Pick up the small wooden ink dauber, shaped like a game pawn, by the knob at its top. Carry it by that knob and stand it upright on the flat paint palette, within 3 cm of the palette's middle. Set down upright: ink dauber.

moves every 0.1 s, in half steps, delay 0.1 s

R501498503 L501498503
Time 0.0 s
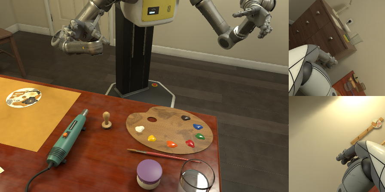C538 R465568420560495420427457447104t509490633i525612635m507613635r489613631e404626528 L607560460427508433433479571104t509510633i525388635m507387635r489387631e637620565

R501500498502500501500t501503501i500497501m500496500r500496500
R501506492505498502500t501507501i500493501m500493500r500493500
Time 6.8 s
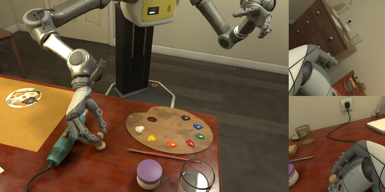C538 R478619361561569461446500416016t516534634i525567636m506566635r489567631e404582470 L607560460427508433433478571104t509510633i525388635m507387635r489387631e638620565

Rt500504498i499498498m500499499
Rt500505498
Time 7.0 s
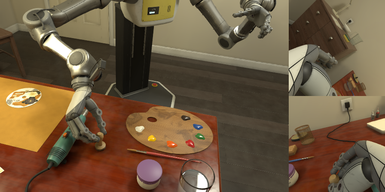C538 R478619361561569461446500416017t516533634i525567635m506566635r489563632e404582470 L607560460427508433433478571104t509510633i525388635m507387635r489387631e638620565

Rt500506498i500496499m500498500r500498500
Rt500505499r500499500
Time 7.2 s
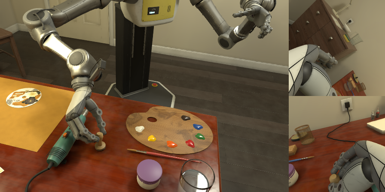C538 R478619361560569461446500416016t516535634i524567635m506566635r489562631e404582470 L607560460427508433433478571104t509510633i525388635m507387635r489387631e638620565

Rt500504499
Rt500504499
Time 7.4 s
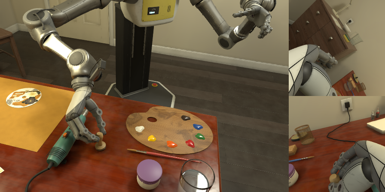C538 R478619361560569461446500416015t516535634i525567635m506565635r489561631e404582470 L607560460427508433433478571104t509510633i525388635m507387635r489387631e638620565

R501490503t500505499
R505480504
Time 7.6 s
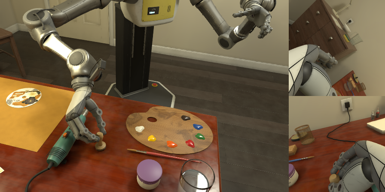C538 R478619361561569461446500416015t516535634i525567635m506565635r489561631e404582470 L607560460427508433433478571104t509510633i525388635m507387635r489387631e638620565

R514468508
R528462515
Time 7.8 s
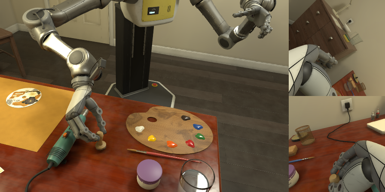C538 R479616361561569461446500416015t516535634i525567635m506565635r489561631e404581470 L607560460427508433433478571104t509510633i525388635m507387635r489387631e638620565

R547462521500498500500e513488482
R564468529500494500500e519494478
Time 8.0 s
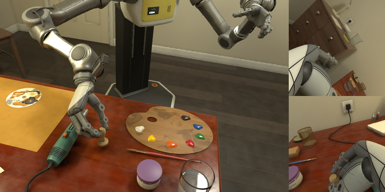C538 R482613363561569461446500416015t516535634i525567635m506565635r489561631e404580468 L607560460427508433433478571104t509510633i525388635m507387635r489387631e638620565

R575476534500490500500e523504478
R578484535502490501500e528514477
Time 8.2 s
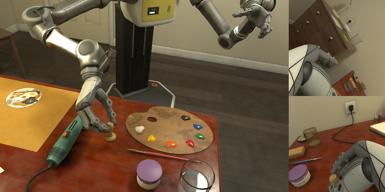C538 R489610366561569462448500415015t516535634i525567635m506565635r489561631e406580466 L607560460427508433433478571104t509510633i525388635m507387635r489387631e638620565

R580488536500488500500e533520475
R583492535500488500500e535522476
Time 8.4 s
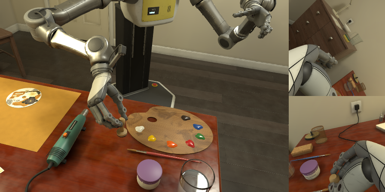C538 R498608369562570465451500413015t516535634i525567635m506565635r489561631e409582464 L607560460427508433433478571104t509510633i525388635m507387635r489387631e638620565

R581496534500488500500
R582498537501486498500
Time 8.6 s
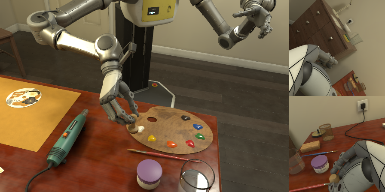C538 R506608373564570467454500411015t516535634i525567635m506565635r489561631e413584462 L607560460427508433433478571104t509510633i525388635m507387635r489387631e638620565

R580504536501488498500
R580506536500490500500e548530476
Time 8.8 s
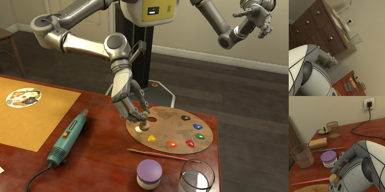C538 R515609377566569471459500409015t516535634i525567635m506565635r489561631e417587460 L607560460427508433433478571104t509510633i525388635m507387635r489387631e637620565

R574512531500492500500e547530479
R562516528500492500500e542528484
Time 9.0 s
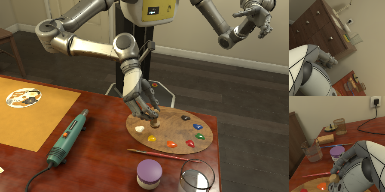C538 R521609380566569472461500408015t516535634i525567635m506565635r489561631e420589458 L607560460427508433433478571104t509510633i525388635m507387635r489387631e638620565

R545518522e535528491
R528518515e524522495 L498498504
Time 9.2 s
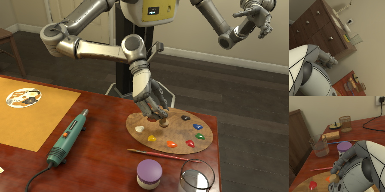C538 R528611382567570474463500407015t516535634i525567635m506565635r489561631e424592457 L607560460427508433433478571104t509510633i525388635m507387635r489387631e638620565

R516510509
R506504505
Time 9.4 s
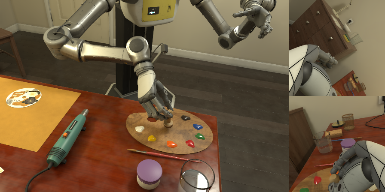C538 R532614384567570474464500407015t516535634i525567635m506565635r489561631e427594456 L607560460427508433433478571104t509510633i525388635m507387635r489387631e638620565

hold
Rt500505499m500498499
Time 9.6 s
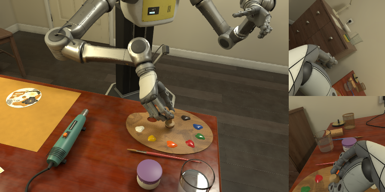C538 R532614384567570474464500407015t516535634i525567635m506565635r489561631e427595457 L607560460427508433433478571104t509510633i525388635m507387635r489387631e638620565

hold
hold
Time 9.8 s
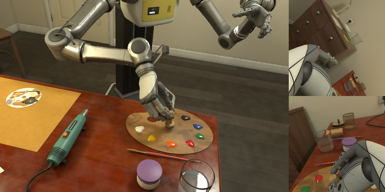C538 R532614384567569475464500407015t516535634i525567635m506565635r489561631e427595457 L607560460427508433433478571104t509510633i525388635m507387635r489387631e638620565

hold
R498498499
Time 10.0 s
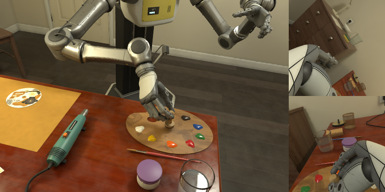C538 R532614384567569475464501407015t516535634i525567635m506565635r489561631e427595457 L607560460427508433433478571104t509510633i525388635m507387635r489387631e638620565

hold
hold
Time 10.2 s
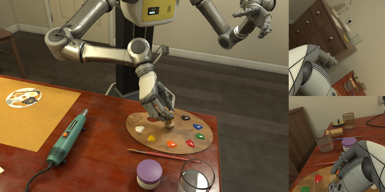C538 R532614384567569475464501407015t516535634i525567635m506565635r489561631e427595457 L607560460427508433433478571104t509510633i525388635m507387635r489387631e638620565

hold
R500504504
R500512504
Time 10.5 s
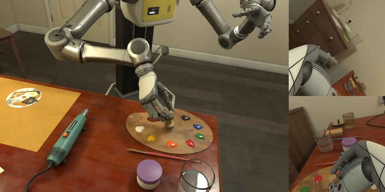C538 R532614384567569475464500407015t516535634i525567635m506565635r489561631e427595457 L607560460427508433433478571104t509510633i525388635m507387635r489387631e638620565

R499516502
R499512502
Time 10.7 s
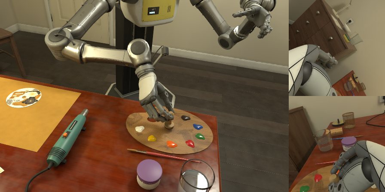C538 R532616384567569475464501407015t516535634i525567635m506565635r489561631e427596457 L607560460427508433433478571104t509510633i525388635m507387635r489387631e638620565

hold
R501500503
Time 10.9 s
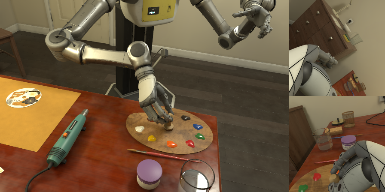C538 R532617384567570475464501407015t516535634i525567635m506565635r489561631e427597458 L607560460427508433433478571104t509510633i525388635m507387635r489387631e638620565

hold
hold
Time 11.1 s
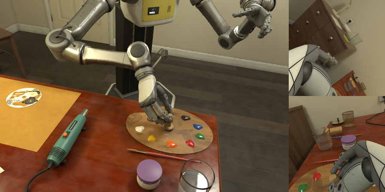C538 R532618384567569474464500407015t516535634i525567635m506565635r489561631e427597458 L607560460427508433433478571104t509510633i525388635m507387635r489387631e638620565

Rt500504499i499498500
R501500503t500501500i500499500m500499500
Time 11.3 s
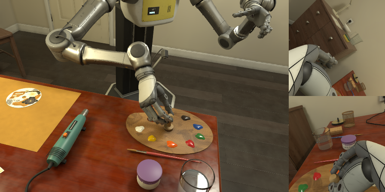C538 R532618384567569475464501407015t516535634i525567635m506565635r489561631e427597458 L607560460427508433433478571104t509510633i525388635m507387635r489387631e638620565

Rt500499500i500500499m500501500
Ri500501500r500501500
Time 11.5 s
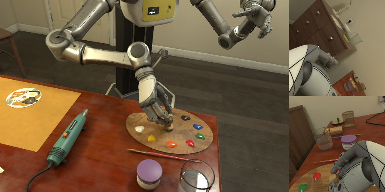C538 R532618384567570475464501407016t516534634i525567635m506565635r489561631e427597458 L607560460427508433433478571104t509510633i525388635m507387635r489387631e638620565

Rt500499500m500502500r500502500
Rt500499500i500502500
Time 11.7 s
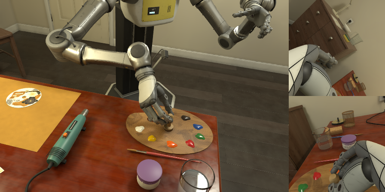C538 R532618384567570475464501407017t516533634i525568635m506566635r489562631e427597458 L607560460427508433433478571104t509510633i525388635m507387635r489387631e638620565

Rt500497500i500503500m500503500r500504500
R499496502t499493500i500507500m500508500r500509500
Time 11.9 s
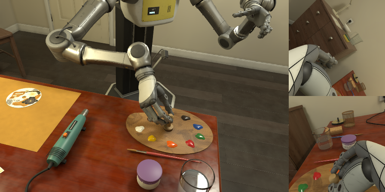C538 R532618384567570475464501407020t516532634i525569635m506567635r489563631e427597458 L607560460427508433433478571104t509510633i525388635m507387635r489387631e638620565

R493488506t498491500i500510500m500511500r500513500
R485480509t499492500i500508500m500510500
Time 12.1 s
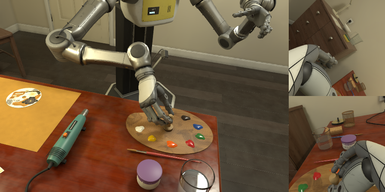C538 R531617384567569475464501407031t515527634i525575635m506574635r489571631e427597458 L607560460427508433433478571104t509510633i525388635m507387635r489387631e638620565

R475466513i500504500r500509500
R466454513
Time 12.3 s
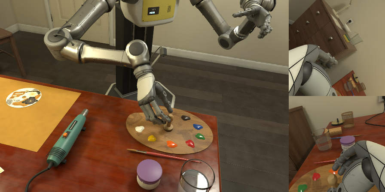C538 R529614385567569474464500407039t514523634i525579635m506579635r489577631e424594458 L607560460427508433433478571104t509510633i525388635m507387635r489387631e638620565

R461442518e461450504
R459434519e458442505
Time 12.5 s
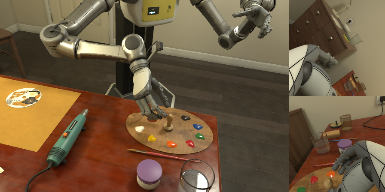C538 R525609387567569474464501407040t514523634i525579635m506579635r489580632e420590459 L607560460426508433433478571104t509510633i525388635m507387635r489387631e637620565

R464432517e463444505
R469440515e472450505
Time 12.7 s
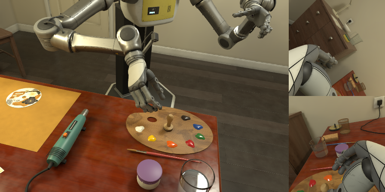C538 R521602388567569474464500407040t514523634i525579635m506579635r489580632e415584460 L607560461426508433433478571104t509510633i525388635m507387635r489387631e637620565

R477454512
R485468509
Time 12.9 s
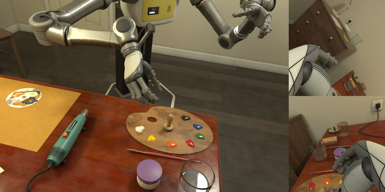C538 R518597389567569474464500407040t514523634i525579635m506579635r489580631e413579460 L607560460427508433433478571104t509510633i525388635m507387635r489387631e637620565

R493484506
hold
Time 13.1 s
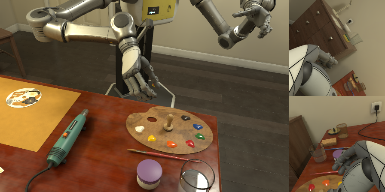C538 R517595390567569474464500407040t514523634i525579635m506579635r489580631e412577461 L607560460427508433433478571104t509510633i525388635m507387635r489387631e637620565

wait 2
R501496503
hold
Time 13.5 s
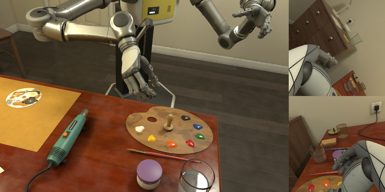C538 R517595390567569475464501407040t514523634i525579635m506579635r489580632e412577461 L607560460427508433433478571104t509510633i525388635m507387635r489387631e637620565

hold
hold
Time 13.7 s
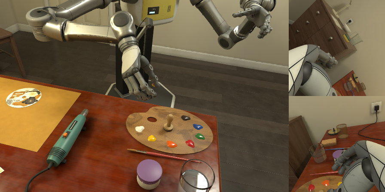C538 R517595390567569475464501407040t514523634i525579635m506579635r489580632e412577461 L607560460427508433433478571104t509510633i525388635m507387635r489387631e637620565

hold
hold
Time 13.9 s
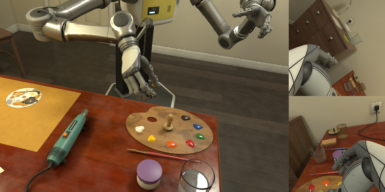C538 R517595390567569475464501407040t514523634i525579635m506579635r489580632e412577461 L607560460427508433433478571104t509510633i525388635m507387635r489387631e637620565

hold
hold
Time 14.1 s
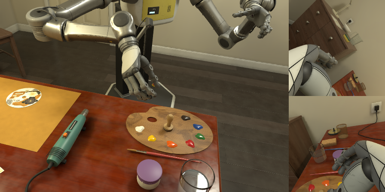C538 R517595390567569475464501407040t514523634i525579635m506579635r489580632e412577461 L607560460427508433433478571104t509510633i525388635m507387635r489387631e637620565

hold
hold
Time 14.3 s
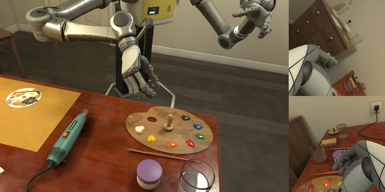C538 R517595390567569475464501407040t514523634i525579635m506579635r489580631e412577461 L607560460427508433433478571104t509510633i525388635m507387635r489387631e637620565

done
